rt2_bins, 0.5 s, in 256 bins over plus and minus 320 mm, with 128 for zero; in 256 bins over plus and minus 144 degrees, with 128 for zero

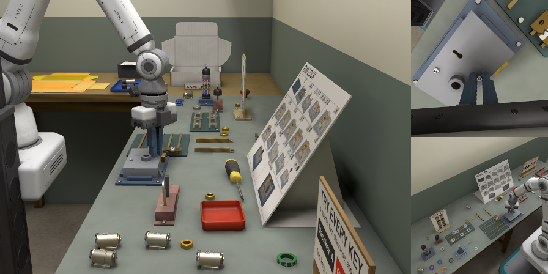R -22 -400 49, 0 0 -100, 72 -70 0, 8. Base. Camera -1219 -508 452, 96 -2 -29, -2 -100 0

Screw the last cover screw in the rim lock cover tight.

0 128 128 128 128 128 71 255 128 128 128
